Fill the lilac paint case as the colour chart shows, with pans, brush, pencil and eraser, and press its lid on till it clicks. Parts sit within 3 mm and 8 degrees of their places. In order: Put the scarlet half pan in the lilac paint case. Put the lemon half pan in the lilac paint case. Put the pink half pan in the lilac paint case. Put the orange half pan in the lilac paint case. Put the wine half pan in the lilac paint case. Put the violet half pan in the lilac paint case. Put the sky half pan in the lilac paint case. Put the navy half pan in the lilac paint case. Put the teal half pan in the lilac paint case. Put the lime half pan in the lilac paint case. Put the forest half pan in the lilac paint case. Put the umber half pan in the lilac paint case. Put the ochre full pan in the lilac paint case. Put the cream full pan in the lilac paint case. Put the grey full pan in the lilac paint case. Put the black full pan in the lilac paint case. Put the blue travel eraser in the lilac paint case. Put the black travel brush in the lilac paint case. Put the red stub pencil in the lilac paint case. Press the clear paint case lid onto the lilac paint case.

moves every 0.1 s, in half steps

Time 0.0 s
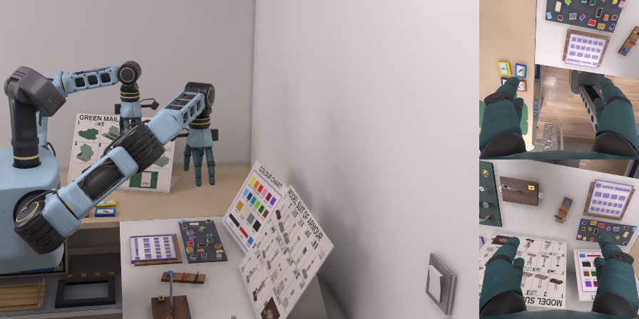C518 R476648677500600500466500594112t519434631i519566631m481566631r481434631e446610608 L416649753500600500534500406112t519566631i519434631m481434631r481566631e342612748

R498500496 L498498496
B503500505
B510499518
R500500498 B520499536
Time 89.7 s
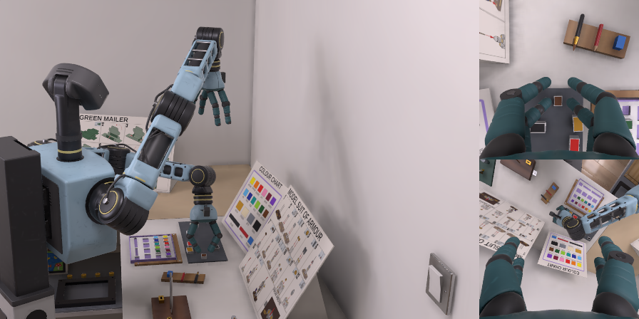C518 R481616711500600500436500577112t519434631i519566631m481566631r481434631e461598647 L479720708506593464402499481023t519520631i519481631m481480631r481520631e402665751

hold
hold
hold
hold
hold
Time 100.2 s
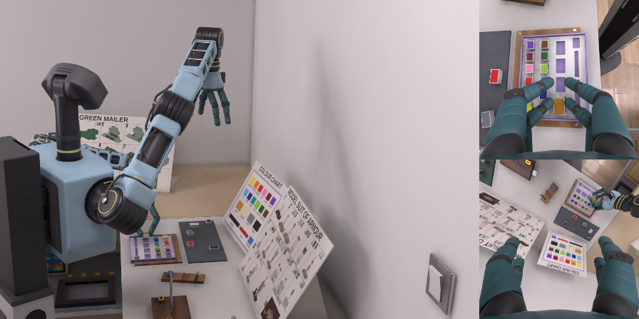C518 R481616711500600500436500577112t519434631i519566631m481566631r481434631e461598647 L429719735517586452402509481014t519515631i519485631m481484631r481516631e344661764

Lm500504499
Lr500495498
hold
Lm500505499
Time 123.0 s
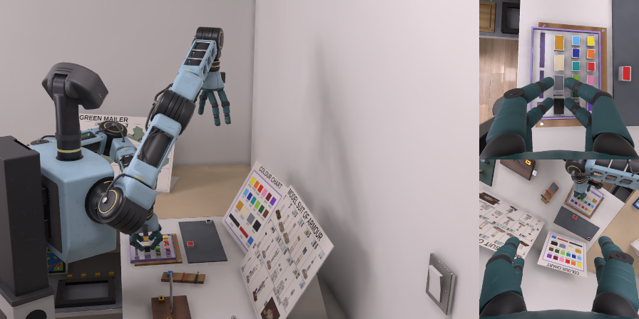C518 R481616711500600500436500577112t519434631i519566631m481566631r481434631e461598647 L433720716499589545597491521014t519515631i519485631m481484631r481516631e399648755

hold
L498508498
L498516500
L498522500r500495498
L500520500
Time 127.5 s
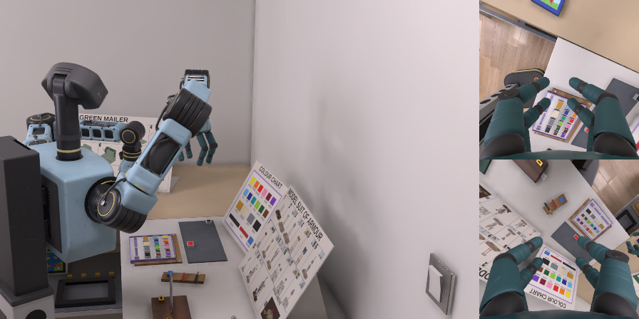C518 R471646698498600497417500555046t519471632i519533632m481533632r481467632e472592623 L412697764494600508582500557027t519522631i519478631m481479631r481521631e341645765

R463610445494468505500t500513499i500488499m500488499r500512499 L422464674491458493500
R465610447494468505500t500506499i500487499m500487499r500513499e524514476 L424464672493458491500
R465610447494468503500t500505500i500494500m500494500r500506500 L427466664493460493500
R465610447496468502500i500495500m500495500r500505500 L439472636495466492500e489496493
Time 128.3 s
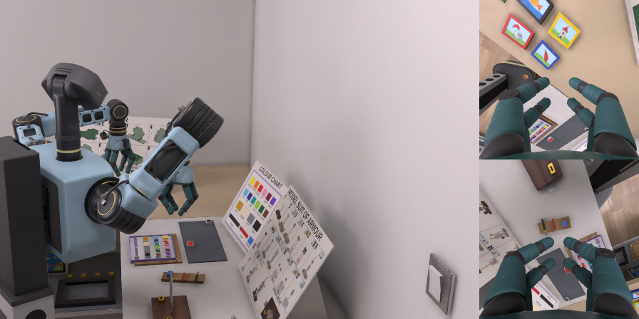C518 R460680682498600491403500524015t519484630i519515630m481515630r481485630e479596618 L397690800500600500562500579027t519522631i519478631m481479631r481521631e331645761

R467612451494472503500 L498498502
R470614455496474502500
R472614460498476502500
R479616470498482500500
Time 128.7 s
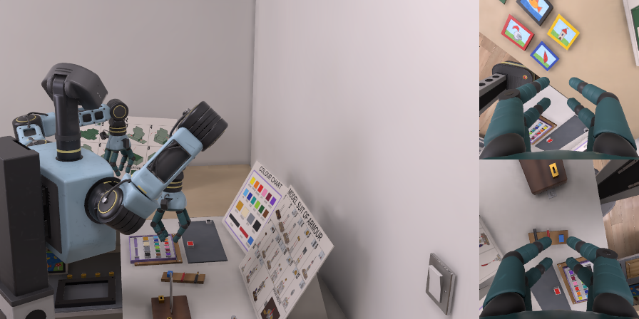C518 R456698676499599489401500511021t519482631i519519631m481519631r481481631e482600623 L397690801500600500561500579027t519522631i519478631m481479631r481521631e331645761

R486616479500488500500
R491606487
R495594492
R497576494500498500500
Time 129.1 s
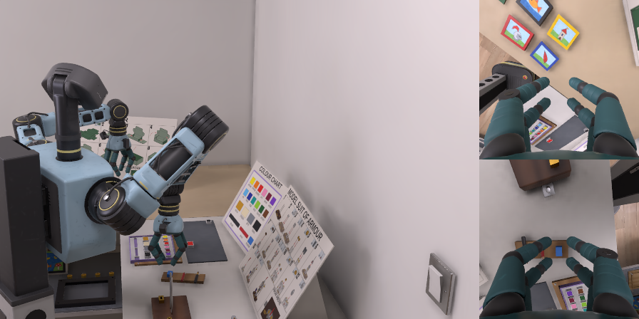C518 R454714674499599488400500507021t519482631i519519631m481519631r481481631e482605633 L397690801500600500561500579027t519522631i519478631m481479631r481521631e332645761

R500560496
R500538496
hold
R500506498502500500500
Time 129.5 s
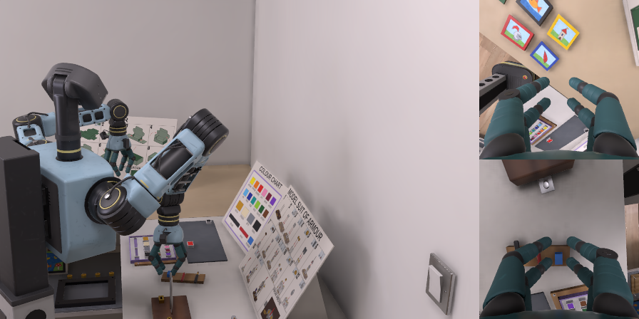C518 R454720674499599487400500506021t519482631i519519631m481519631r481481631e482608638 L397690801500600500561500579027t519522631i519478631m481479631r481521631e332645761

hold
R500500498
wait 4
R499500494 L502498496
hold
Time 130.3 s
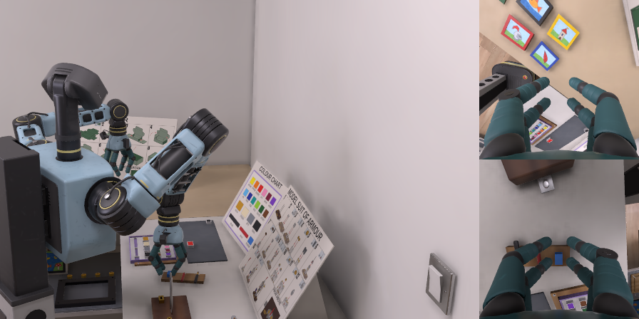C518 R454720674499599488400500506021t519482631i519519631m481519631r481481631e482608638 L397690801500600500561500579027t519522631i519478631m481479631r481521631e332645761

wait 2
R500498498
L500498498
hold
R500502498
R500512500500498500500
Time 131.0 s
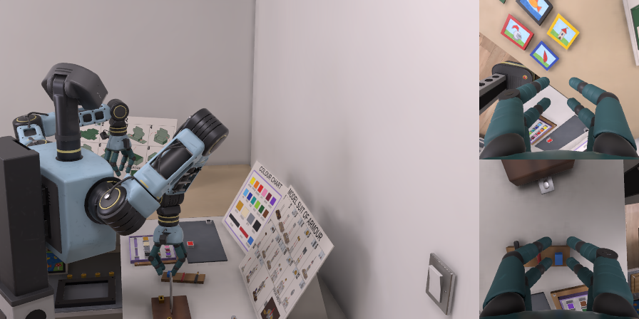C518 R454720674499599488400500506021t519482631i519519631m481519631r481481631e482608638 L397690801500600500561500579027t519522631i519478631m481479631r481521631e332645761

R500522500
R500528500
R500526500
hold
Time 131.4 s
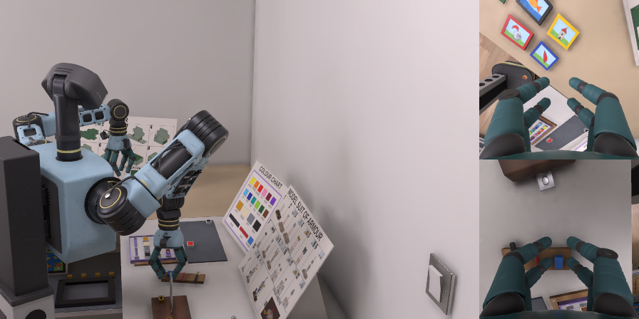C518 R454724674499599488400500505021t519482631i519519631m481519631r481481631e482610641 L397690801500600500561500579027t519522631i519478631m481479631r481521631e332645761

R500508498
hold
hold
hold
Rt500504500i500495500m500495500r500505500
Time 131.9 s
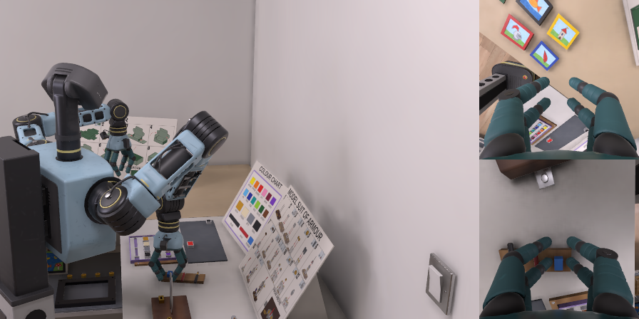C518 R454725674499599488400500505021t519482631i519519631m481519631r481481631e482610642 L397690801500600500561500579027t519522631i519478631m481479631r481521631e332645761

hold
Rt500505500
Rt500501499i500498499m500498499r500502499
Rt500505499i500493498m500493498r500507498
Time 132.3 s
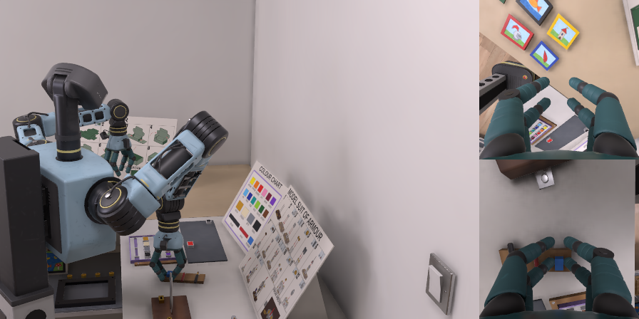C518 R454725674499599488400500505011t519486631i519514631m481515631r481485631e482610642 L397690801500600500561500579027t519522631i519478631m481479631r481521631e332645761

Rt500507497i500488495m500488495r500512495
Rt500508497i500487495m500486495r500514495
Rm500487495r500513495
R500496498i500495498
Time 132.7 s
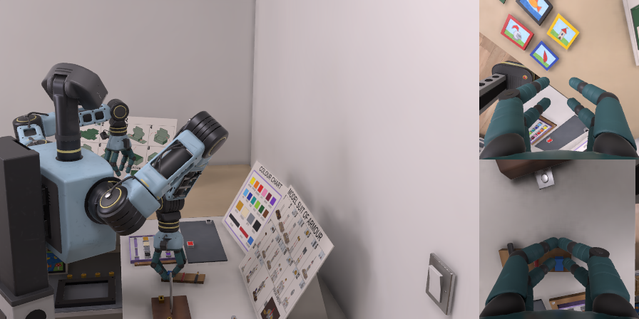C518 R454725674499599488400500505000t519492628i519505627m481513630r481487630e482610642 L397690801500600500561500579027t519522631i519478631m481479631r481521631e332645761

R498480498502500500500t500497502i500504502m500497499r500504499
R490460501506504499500i500505502r500503499
R467448511522514500500t500497501
R438446524532526501500t500497501i500505502m500499500r500501500
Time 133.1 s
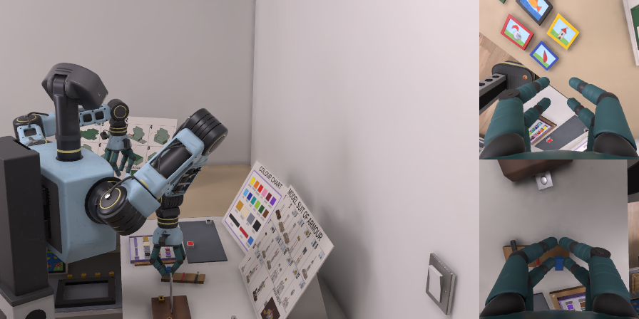C518 R454722675499599489400500506002t519490630i519508629m481513631r481487631e481607639 L397690801500600500561500579027t519522631i519478631m481479631r481521631e332645761

R417458534526534504500i500504502m500499501r500501501
R408472547507534509500
R410488569481510514500m500498500r500502500
R418498592460480518500
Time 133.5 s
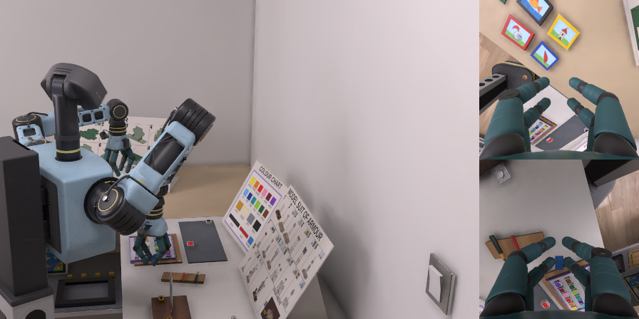C518 R440715682497600499403497523008t519487631i519512631m481514632r481486632e474603642 L397690801500600500561500579027t519522631i519478631m481479631r481521631e332645761

R426508607451444515500m500497499r500503499
R432514611451424513500
R442524588463428508500e446626610
R458532560476446504500m500497499r500504499e455604577
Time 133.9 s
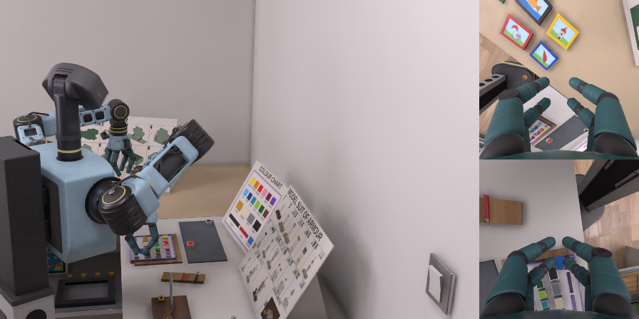C518 R430717698495596472401493493009t519487631i519512631m481514632r481486632e471623661 L397690801500600500561500579027t519522631i519478631m481479631r481521631e332645761

R477528530488470503500e474570543
Rm500496498e490538519
R498508502500494500500
Rr500504498
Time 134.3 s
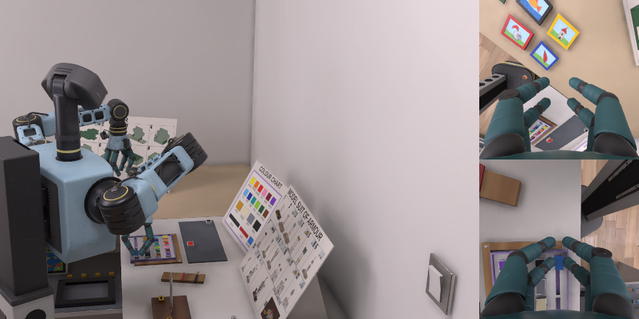C518 R428720702498594466402491480009t519487631i519512631m481513631r481486632e468631666 L397690801500600500561500579027t519522631i519478631m481479631r481521631e332645761

Rm500496499
hold
hold
Rr500504498
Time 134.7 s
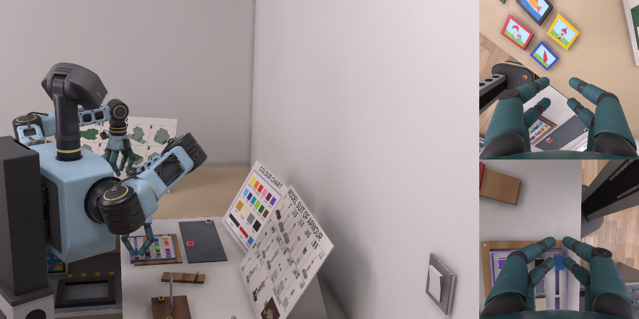C518 R427721702498594467402491480009t519487631i519512631m481514631r481487631e467631666 L397690801500600500561500579027t519522631i519478631m481479631r481521631e332645761

Rm500495498
Rr500505498
hold
Rm500495498
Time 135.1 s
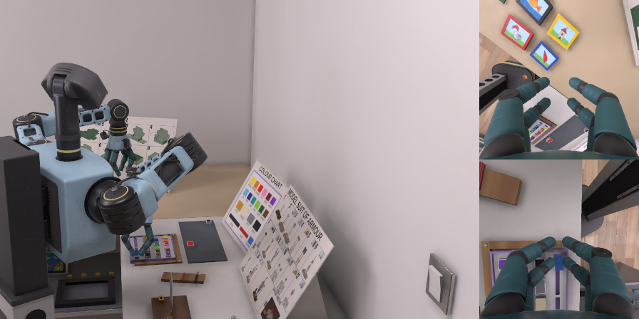C518 R427721702498594467402491480009t519487631i519512631m481513631r481487631e468631666 L397690801500600500561500579027t519522631i519478631m481479631r481521631e332645761

R500500498
R502508498500498500500
R504516498500496500500m500494498e504522504
R504520498r500505499e508530503
R504518498500496500500e508532503
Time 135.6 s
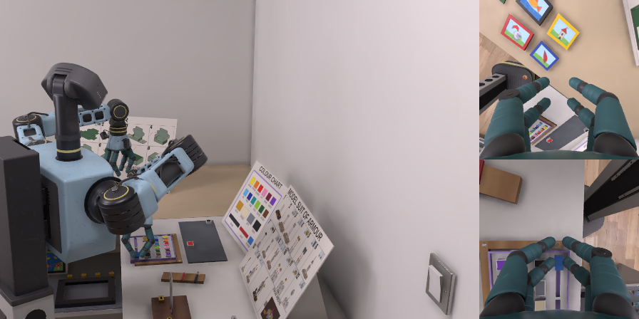C518 R428722702499594466403491478009t519487631i519512631m481513631r481487631e468633667 L397690801500600500561500579027t519522631i519478631m481479631r481521631e332645761

R502512498
Rr500506498
hold
hold
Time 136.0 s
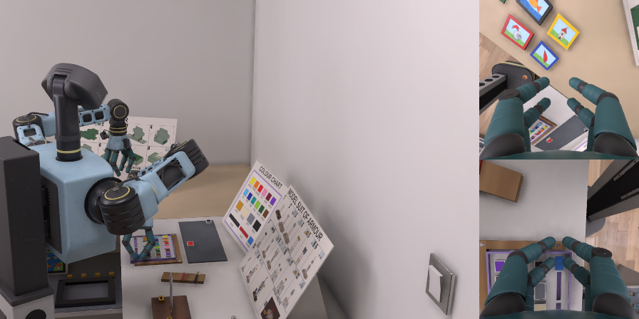C518 R428724702499594466403491477009t519487631i519512631m481513631r481487631e469635667 L397690801500600500561500579027t519522631i519478631m481479631r481521631e332645761

R500500500
R502498500r500506498e508516499
R502498502m500493498e510522499
Re510522499
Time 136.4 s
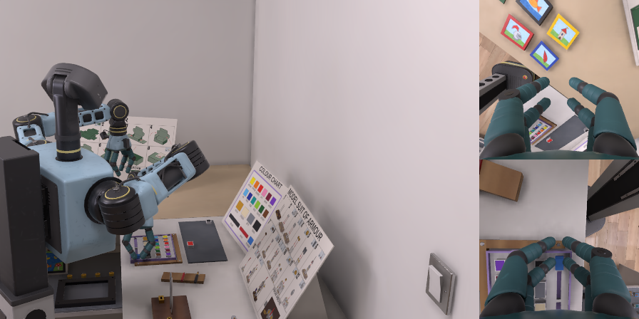C518 R428724703499594466403491477009t519487631i519512631m481513631r481487631e470637666 L397690801500600500561500579027t519522631i519478631m481479631r481521631e332645761

hold
R500500500t500494500i500507500m500500498r500500499
Rr500499499
Ri500505500m500501498r500498499
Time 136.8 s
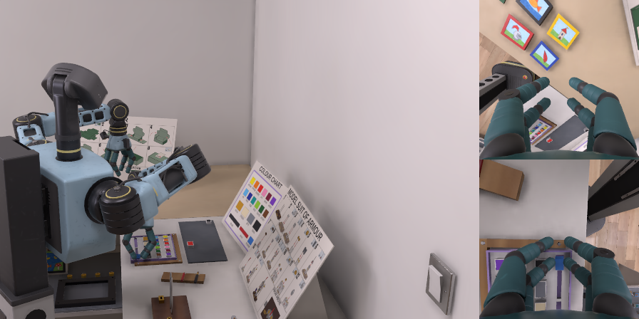C518 R428724703499594466403491477017t519483631i519517631m481514630r481486631e470638666 L397690801500600500561500579027t519522631i519478631m481479631r481521631e332645761

Rm500502499r500498499
R500496496m500502500r500497500
R500478496504500498500m500503501r500496500
R499458494510502495500m500503501r500496501
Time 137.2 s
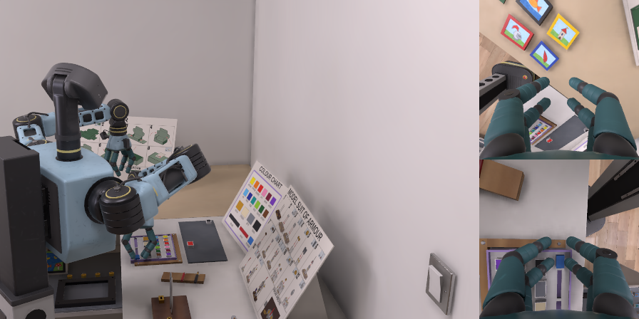C518 R428723703499594467403491477020t519481631i519518631m481516630r481484630e470638666 L397690801500600500561500579027t519522631i519478631m481479631r481521631e332645761

R497444494515502491500
R497444492519502488500
R497458494515500491500
R498476496509500493500
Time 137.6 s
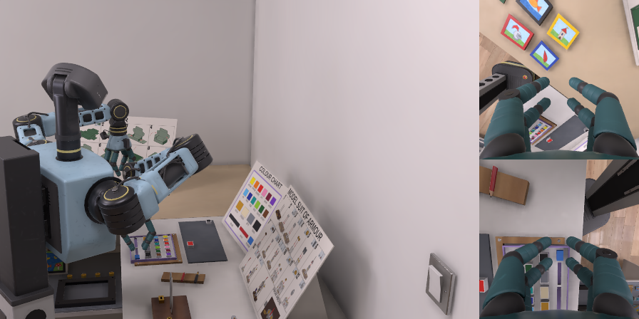C518 R428715703504597475403498478021t519481631i519518631m481518631r481481631e471630664 L397690801500600500561500579027t519522631i519478631m481479631r481521631e332645761

hold
R500496498
hold
hold
Rt500497501i500503501m500503501r500498501
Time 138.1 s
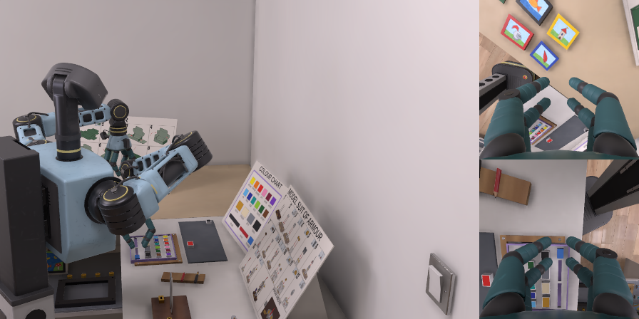C518 R428714703506597476403500477021t519481631i519518631m481518631r481481631e471629663 L397690801500600500561500579027t519522631i519478631m481479631r481521631e332645761

Rt500486504i500514504m500514504r500486504
Rt500472504i500531504m500531504r500470504
Rt500462500i500540500m500540500r500459500
Rt500467497i500535497m500535497r500465497
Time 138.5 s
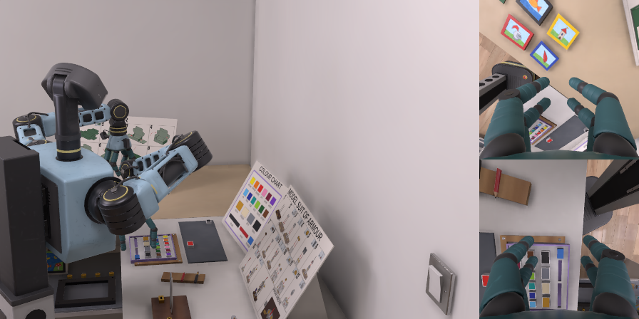C518 R428714703506597476403500477086t519448634i519550635m481550635r481449635e471629663 L397690801500600500561500579027t519522631i519478631m481479631r481521631e332645761

Rt500480496i500522496
Rr500490497
Ri500504498
hold
R502498496t500511500i500489500m500489500r500511500
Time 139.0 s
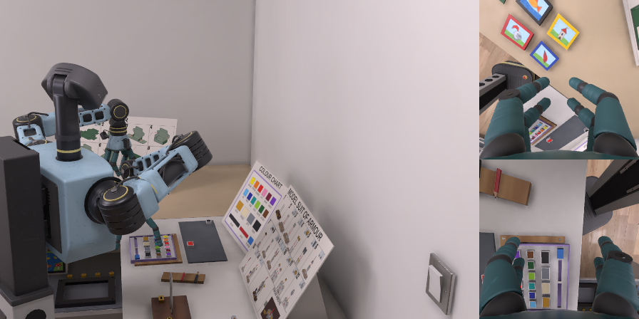C518 R428714703506597476403500477112t519434631i519566631m481565631r481434631e471629663 L397690801500600500561500579027t519522631i519478631m481479631r481521631e332645761

R507498491498502500500t500512500i500488500
R513498489t500511499i500489499m500490499r500511499
R517498486t500510499i500490499m500491499r500510499
R519498484496502498500t500511497i500490500m500490500r500510500
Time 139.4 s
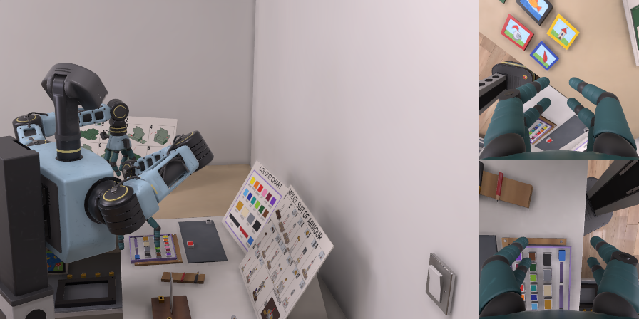C518 R430714702505597475402500478087t519449631i519552631m481553631r481448631e472629662 L397690801500600500561500579027t519522631i519478631m481479631r481521631e332645761

R521498484496504498500t500512490i500488493m500489495r500512494
R526498479494506499500t500517483i500488488m500489489r500512488
R534498475494506499500t500515484i500483482m500484483r500517482
R541498470492508499500t500511488i500486485m500485484r500514485
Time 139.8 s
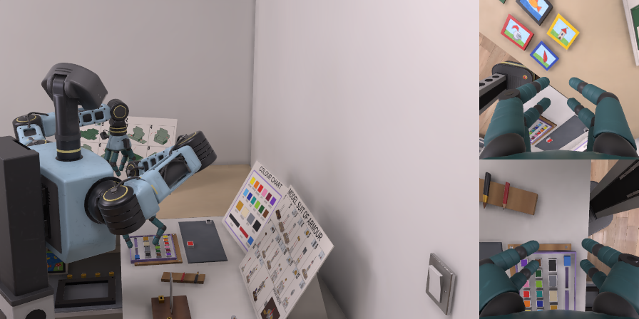C518 R433714699505596473402500481051t519469616i519536621m481538622r481464621e475628661 L397690801500600500561500579027t519522631i519478631m481479631r481521631e332645761

R547498465490508499500t500509494i500489489m500488488r500511489
R549498465490510497500t500509497i500491493m500491492r500509493
R551498463490510497500t500506499i500492497m500492496r500508496
R551498463490510497500t500505499i500492498m500491498r500508498
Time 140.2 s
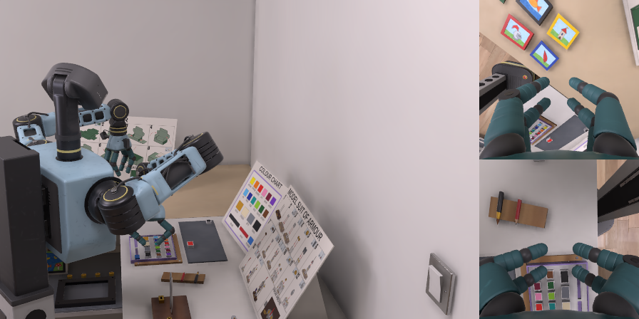C518 R441714694505595468401500485027t519479610i519523610m481524610r481477610e479627657 L397690801500600500561500579027t519522631i519478631m481479631r481521631e332645761

R553498463488510499500t500504498i500498498m500498498r500501498
R553498463488510499500t500502500i500496500m500496500r500504500
R555498463488510499500t500501500i500497499m500497499r500503499
R555498461488508499500i500498500m500497500r500503500
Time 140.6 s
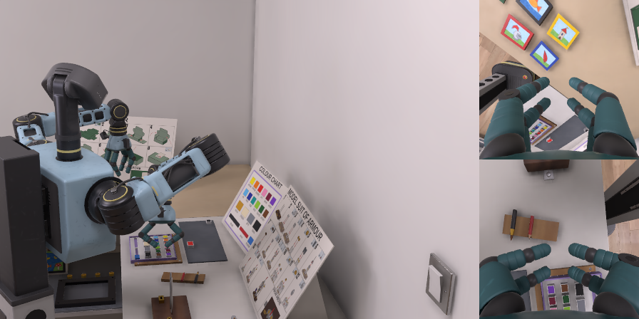C518 R449713689503592462400500491019t519483609i519518609m481519609r481481609e484627652 L397690801500600500561500579027t519522631i519478631m481479631r481521631e332645761

R553496461488508499500i500499500
R553496461488510499500
R555498463488510499500
R555498463490510499500
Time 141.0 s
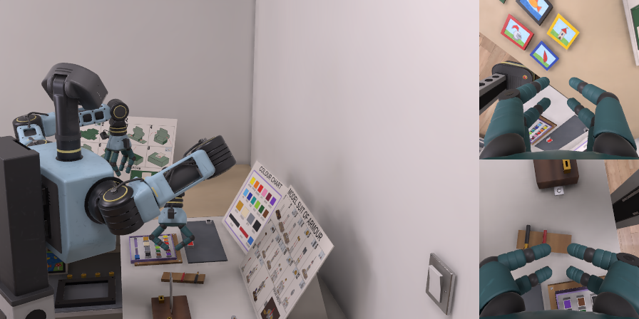C518 R457713683501590456400499496018t519483609i519518609m481518609r481482609e488627647 L397690801500600500561500579027t519522631i519478631m481479631r481521631e332645761

R555498463490510499500
R551500463490510499500
R547506465490508499500
R543512468490506499500
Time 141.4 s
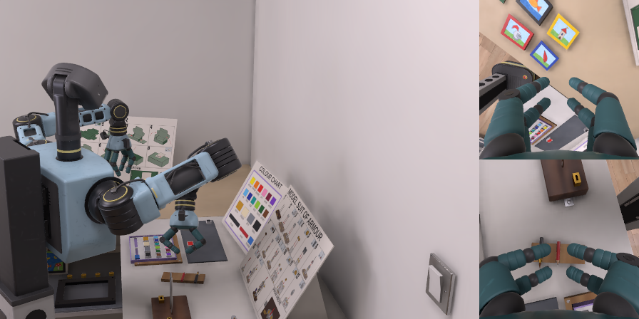C518 R465713678499588452400499501018t519483609i519517609m481517609r481483609e491627643 L397690801500600500561500579027t519522631i519478631m481479631r481521631e332645761

R538518472492506499500
R536520475492506499500
R534522477492506499500
R530522479494506499500
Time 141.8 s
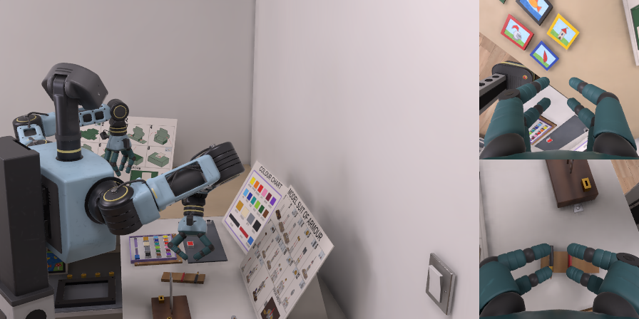C518 R470715675498585448400500504018t519483609i519517609m481517609r481483609e493629641 L397690801500600500561500579027t519522631i519478631m481479631r481521631e332645761

R520524482
R513524489498502500500
R507522491
R506522495
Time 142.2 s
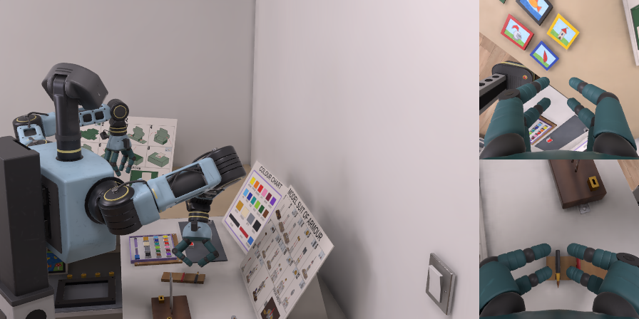C518 R474720672497584446400500506018t519483609i519517609m481517609r481483609e494631640 L397690801500600500561500579027t519522631i519478631m481479631r481521631e332645761

R502522496
R502520496
hold
hold
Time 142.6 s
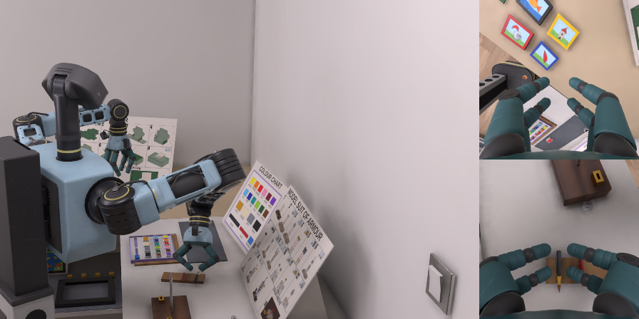C518 R474722672496584446400500506018t519483609i519517609m481517609r481483609e494633641 L397690801500600500561500579027t519522631i519478631m481479631r481521631e332645761

hold
hold
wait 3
R500514498
R500530498e503530508
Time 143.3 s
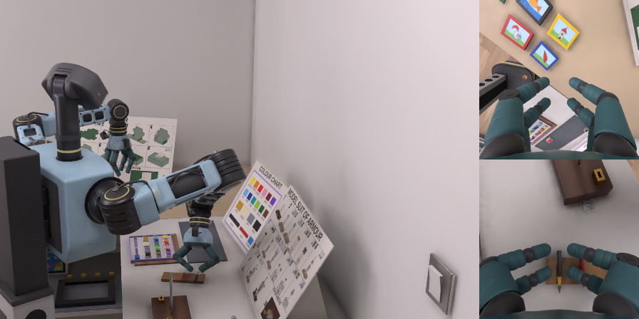C518 R474724672497584446400500506018t519483609i519517609m481517609r481483609e494633641 L397690801500600500561500579027t519522631i519478631m481479631r481521631e332645761

R500534498e505536506
R500528498e506534501
Re504520500
hold
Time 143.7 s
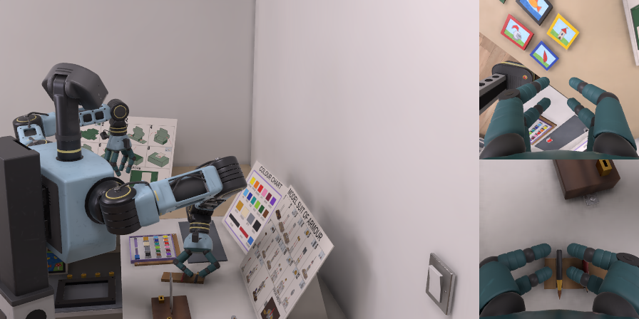C518 R474728672497584446400500506018t519483609i519517609m481517609r481483609e495638641 L397690801500600500561500579027t519522631i519478631m481479631r481521631e332645761

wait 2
Rr500500501
Rm500501501
hold
R500500496
R500498496t500505500i500495500m500496501r500504501
hold
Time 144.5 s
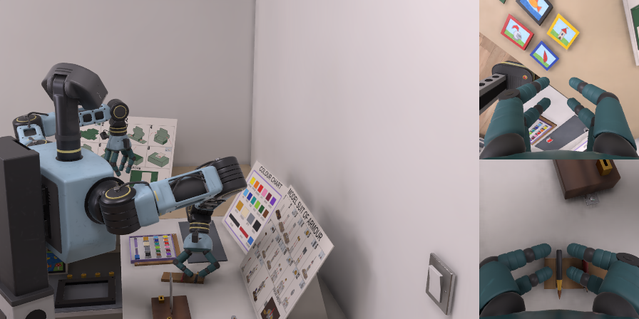C518 R474728672497584446400500506016t519484609i519517609m481517609r481483609e495638641 L397690801500600500561500579027t519522631i519478631m481479631r481521631e332645761

Rt500505500i500495500m500495500r500505500
Rt500505500i500495500m500495500r500505500
Rt500505500i500495500m500495500r500505500
Rt500505500i500495500m500495500r500505500
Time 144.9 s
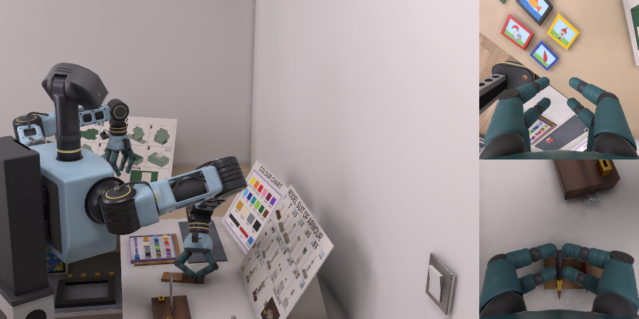C518 R474728672497584446400500506003t519491609i519510609m481511609r481489609e495638641 L397690801500600500561500579027t519522631i519478631m481479631r481521631e332645761

Rt500505500i500495500m500495500r500505500
Ri500495500m500495500r500505500
Rt500500499i500499499m500499499r500501499
Rt500500499i500499498m500498498r500502498
hold
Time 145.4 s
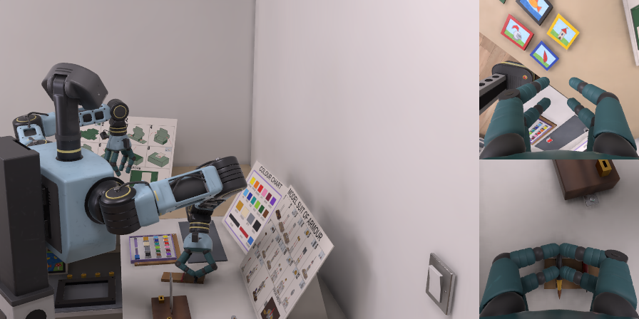C518 R474728672497584446400500506000t519493609i519507609m481508609r481492609e495638641 L397690801500600500561500579027t519522631i519478631m481479631r481521631e332645761

R500500498t500501499r500502498
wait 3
R500496498
R500494498
R500488498
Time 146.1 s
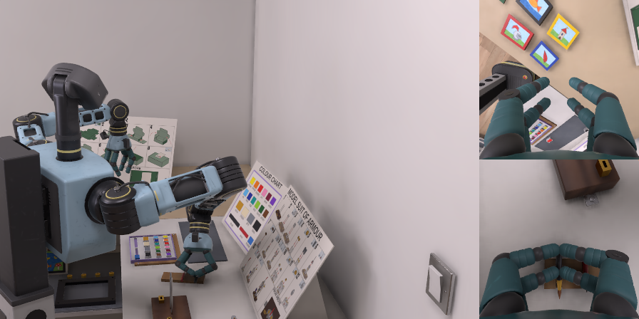C518 R474727672497584446400500506000t519494608i519507608m481508609r481492609e495638641 L397690801500600500561500579027t519522631i519478631m481479631r481521631e332645761

R500484498
R500480498
R498474498500498500500
R496464502500492500500
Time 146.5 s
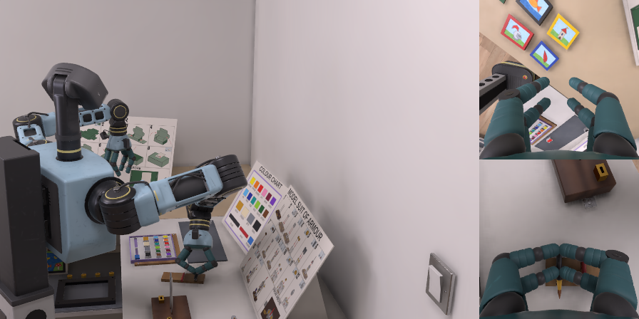C518 R474725672497584446400500506000t519494608i519507608m481508609r481492609e495636640 L397690801500600500561500579027t519522631i519478631m481479631r481521631e332645761

R493454507500482500500
R489458515500470500500
R484470522500456500500
R481484528498448500500
